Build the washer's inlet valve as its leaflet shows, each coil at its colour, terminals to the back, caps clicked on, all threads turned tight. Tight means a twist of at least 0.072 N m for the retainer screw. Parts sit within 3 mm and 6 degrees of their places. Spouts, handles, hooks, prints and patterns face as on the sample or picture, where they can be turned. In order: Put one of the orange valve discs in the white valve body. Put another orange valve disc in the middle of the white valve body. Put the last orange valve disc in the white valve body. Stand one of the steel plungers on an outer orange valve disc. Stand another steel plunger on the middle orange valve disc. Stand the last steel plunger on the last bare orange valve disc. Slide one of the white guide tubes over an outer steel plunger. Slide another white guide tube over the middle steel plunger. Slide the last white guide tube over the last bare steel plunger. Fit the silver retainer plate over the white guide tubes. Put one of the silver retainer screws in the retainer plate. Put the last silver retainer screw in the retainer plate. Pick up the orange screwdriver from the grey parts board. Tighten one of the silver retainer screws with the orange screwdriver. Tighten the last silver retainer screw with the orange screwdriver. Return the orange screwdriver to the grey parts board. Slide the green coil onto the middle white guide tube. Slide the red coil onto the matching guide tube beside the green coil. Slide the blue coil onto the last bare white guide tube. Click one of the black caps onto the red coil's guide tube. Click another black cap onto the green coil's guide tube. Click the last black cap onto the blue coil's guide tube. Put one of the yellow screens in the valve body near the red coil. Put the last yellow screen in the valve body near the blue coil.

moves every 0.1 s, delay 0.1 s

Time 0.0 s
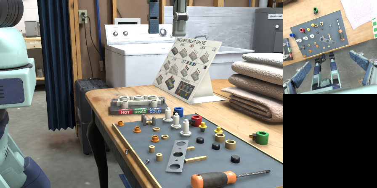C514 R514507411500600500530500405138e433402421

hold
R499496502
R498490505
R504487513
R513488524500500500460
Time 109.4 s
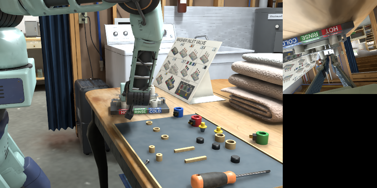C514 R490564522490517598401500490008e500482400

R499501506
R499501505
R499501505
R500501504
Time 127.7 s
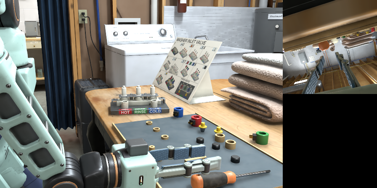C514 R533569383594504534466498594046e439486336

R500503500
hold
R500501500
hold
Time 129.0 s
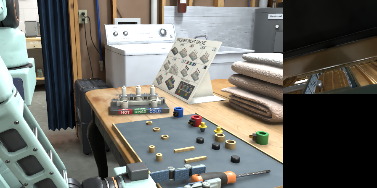C514 R533580382594502533467500594046e441497337

hold
hold
R500500500500500501460
R500500500500500500460
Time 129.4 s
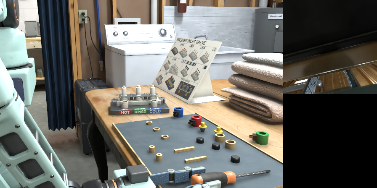C514 R533581382594503533467500594045e441497337

R500500500500500500460
R500500500500500500463
hold
hold
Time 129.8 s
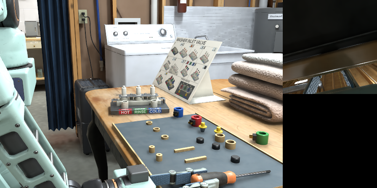C514 R533581382594503533467500594032e441497337

hold
hold
R500492500
R500481500498500500500
R501465501491499500500
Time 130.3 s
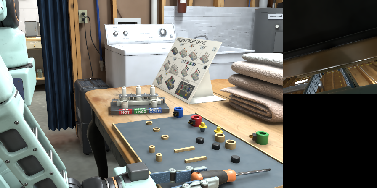C514 R533575382594504533467502594032e440493337

R501451502485499500500e494441501
R502443505479498501500e494427508
R503440509476496501500
R504440513474495500500
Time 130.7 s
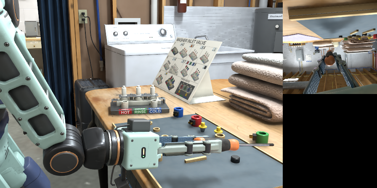C514 R534554384593516533464528589032e439462341

R505441517472494500500
R507444523470493500500
R510447529469491501500
R512453536468489501500e497435572
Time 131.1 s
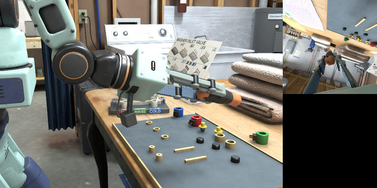C514 R536529395589532532454562564032e439426365

R513461541468488501500e493448574
R514470546467486501500e494460572
R516477551465483501500e494471566
R517482555464480502500e494480555
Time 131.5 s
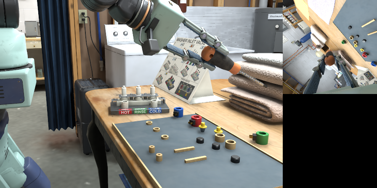C514 R542516415581550529444582514032e436407396

R516488554466479503500
R512491545473481503500
R507494536479483503500
R504496531482485503500
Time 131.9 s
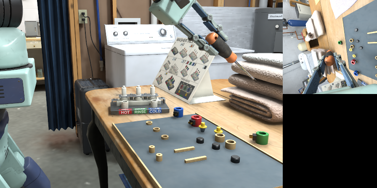C514 R547512435570567526444574462032e435404409

R502498529483486502500
R500497525486487502500
R498495522488487502500e512515457
R497493521489487502500
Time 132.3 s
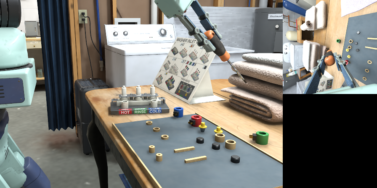C514 R547510446563574523452560436032e439407397

R495497526488487502500
R490496534484482504500
R481495545479474506500
R474494550477469507500
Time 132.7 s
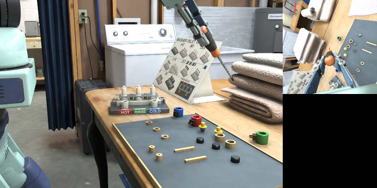C514 R542508461552583520471539412032e449413392

R469495550478468507500
R466496548480468507500
R464496547482468508500
R464496545485470508500
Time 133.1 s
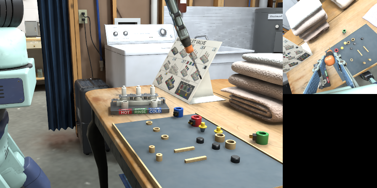C514 R527506482534593513515508401032e463418399

R464497545487470509500
R465498545489471509500
R464499547491472509500
R464500545493475508500
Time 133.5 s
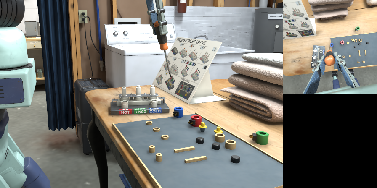C514 R511505502517598507555496417032e475425413

R463502545494476507500
R463504541495479506500
R463506537497482506500
R470510531498485505500
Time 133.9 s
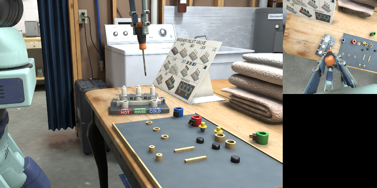C514 R495507520506600502579497439032e481431431

R479516527499487505500
R489524518499492503500
R497530507
R500526501
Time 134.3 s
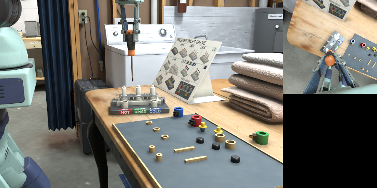C514 R489517528501600500587499450032e485438440

R501518500
R500509500
R500504500
R500501499
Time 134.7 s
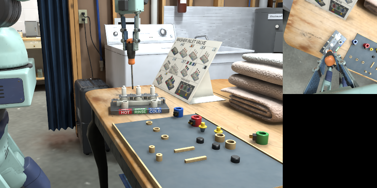C514 R489522528501600501586499450032e486440440

R500500499500500501500
R500500500
hold
hold
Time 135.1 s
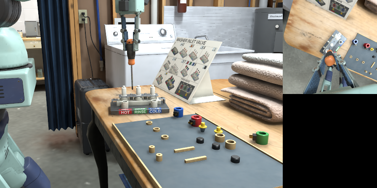C514 R489522528500600501586500450032e486440440

hold
R499502499
R499504498500500501500
R499504497
R499503498500500501500
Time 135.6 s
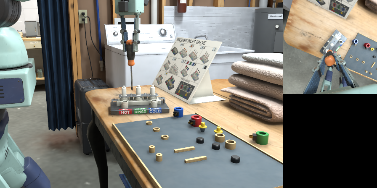C514 R489523527500600501586501450032e487441439

hold
R500501500
hold
hold
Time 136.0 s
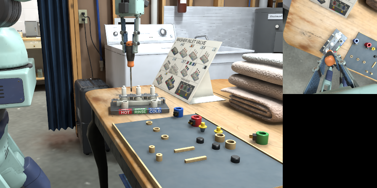C514 R488524527499600501586501450032e487441439

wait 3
R499501500
R499502500
R500505500
R500509500
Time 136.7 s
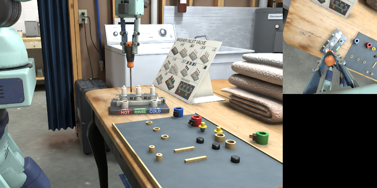C514 R488525527499600501586501450032e487441439

R499509500500506500500
R499508500500517500500
R500507500500529501500
R500506500500539501500
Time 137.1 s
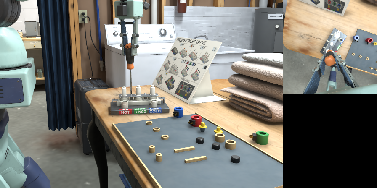C514 R488526527499600501572501430032e486440440

R500505502499544501500
R498505502499547500500
R499505502499547500500
R499504500500546500500
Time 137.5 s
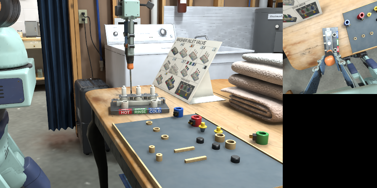C514 R487526528499600501512501401032e481434442

R501504500500546501500
R500504501499547500500
R500505501499547500500
R500504500499547500500
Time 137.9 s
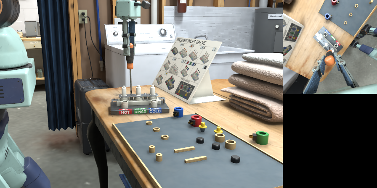C514 R487527529499600502446501416032e476429445

R502504500499546501500
R502505500499546501500
R501505499499546501500
R501505499499547501500
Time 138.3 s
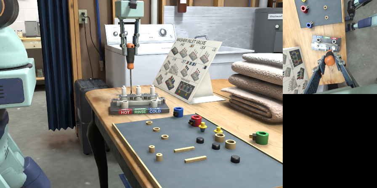C514 R488527529499600502405500469032e471425447

R501504499499547501500
R501505499499547501500
R501505499499546501500
R500505499499547501500
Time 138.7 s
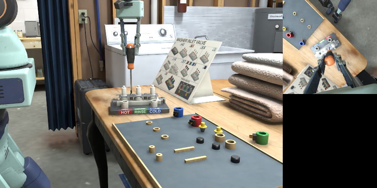C514 R489527529499600502407499537032e466422450

R500505499499547501500
R500504499499546501500
R501505498499547502500
R502505499499547502500
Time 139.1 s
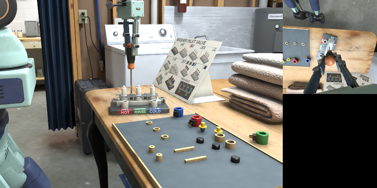C514 R489527529500600501452498588032e462420453

R500505499499546501500
R500505499499546501500
R500505497500546501500
R500504497500547501500
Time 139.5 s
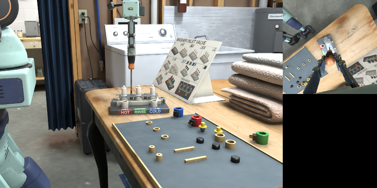C514 R490527528499600501519499598032e458418455

R498504497500547500500
R497505499499547500500
R499505499499546501500
R500505498500540502500
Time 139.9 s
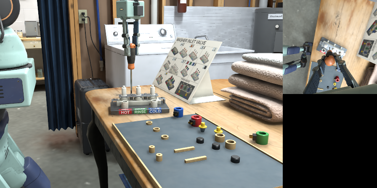C514 R489527527499600501582500557032e455417456

R499505498500533501500
R498505499500521500500
hold
hold
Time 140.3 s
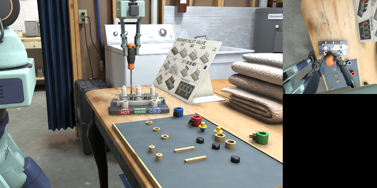C514 R489527527500600501594500535032e454417456

R500500501499499501500e507503496
R501496501499496501500e509502493
R501494499500487501500e512503491
R500496499500477500500e518506487
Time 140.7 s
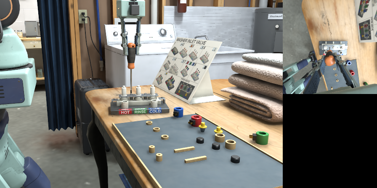C514 R489526527499600501590501544032e458418454

R501499501500462500500e530514482
R501500503500449500500e532517483
R502500502501443500500
R500500502501442500500
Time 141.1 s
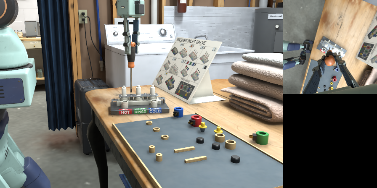C514 R490525528499600501540500592032e470424447

R500500502500443500500
R498500502500442499500
R499501503500442500500
R498500502500442500500
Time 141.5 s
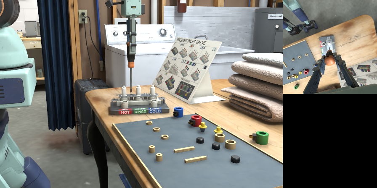C514 R489525529499600501455499589032e476429445

R498501502500442500500
R497501501500441500500
R497500500500441500500e516518493
R499500498501442500500e513514493
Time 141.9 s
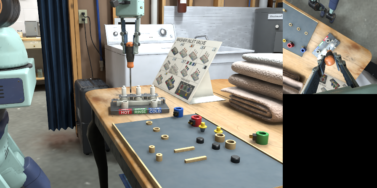C514 R488525529499600501403499523032e483436443

R498500498501441500500
R498500499500442500500
R498501500499442500500
R499500498500443500500
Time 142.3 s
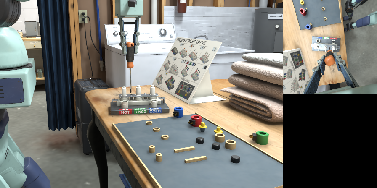C514 R488525529499600501420499439032e488442441

R499500498500441500500
R499500498500441500500
R499500499500440500500
R500500498500445500500
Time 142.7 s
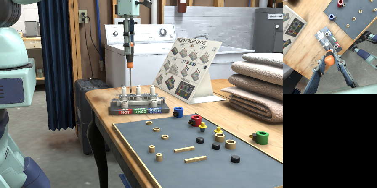C514 R487525528499600501497501400032e492449439

R501500498500455500500e508515497
R501500499500469500500
R500500499500483500500
R500500500500493500500
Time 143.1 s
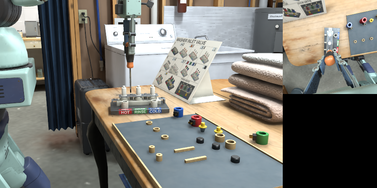C514 R488525527499600501545501411032e494454439

R500500500500497500500
hold
hold
hold
R501501501
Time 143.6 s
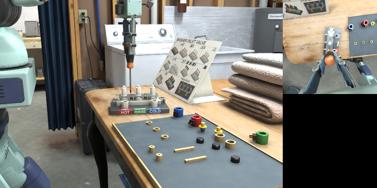C514 R488525527499600501547501412032e494454439

R502502502
R502504502
R500505500
R498505500500506499500
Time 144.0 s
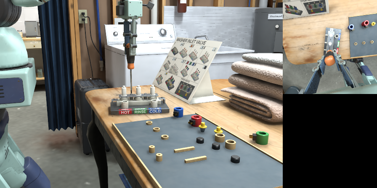C514 R488526528499600500547501412032e495455439

R499505501500516500500
R501505501500528501500
R501505501500538501500
R499505501500544500500
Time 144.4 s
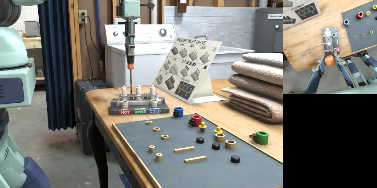C514 R488526528498600501510501401032e493451440

R498505501500546499500
R500505501500547500500
R500505501500546500500
R500505501500547500500
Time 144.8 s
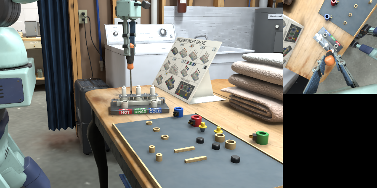C514 R488527529499600501445500416032e489445441

R500505501500546500500
R502505500500546501500
R502505500500547501500
R501505501499546500500
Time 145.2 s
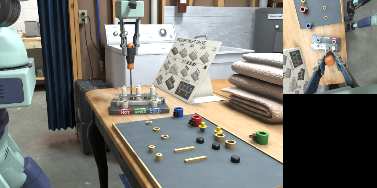C514 R488527529499600502405499470032e485439442

R501505500499547500500
R501505500499547500500
R502505498500547501500
R502505500499546501500
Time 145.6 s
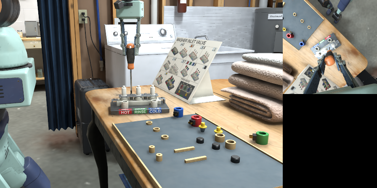C514 R489527529499600502411498545032e480433444

R502505500499547501500
R500505500499547500500
R500505498500547500500
R500504498500546500500
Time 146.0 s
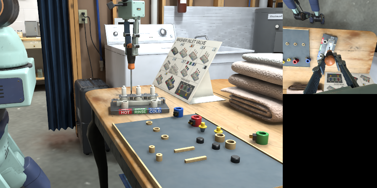C514 R490527529499600501453499588032e475428446

R501505498500546501500
R500505498500547501500
R499505498500546500500
R499504500499547500500
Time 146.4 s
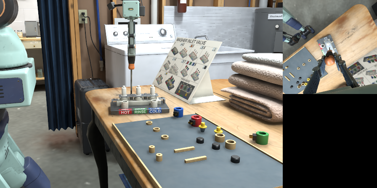C514 R490527528499600501520499598032e469424448

R500505500499546501500
R500505499500546501500
R499504497501544500500
R499504499500537500500
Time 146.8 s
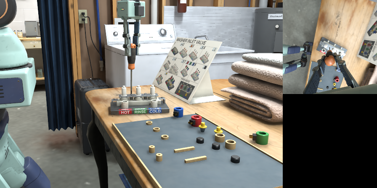C514 R490527528499600501577500564032e464421451

R499505499500526500500
R500505499500515500500
hold
R500505500
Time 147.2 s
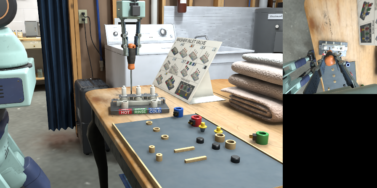C514 R489527527499600501590500544032e462420452

hold
R500503500
R500499500500498500500
R500495500500494500500e506503495
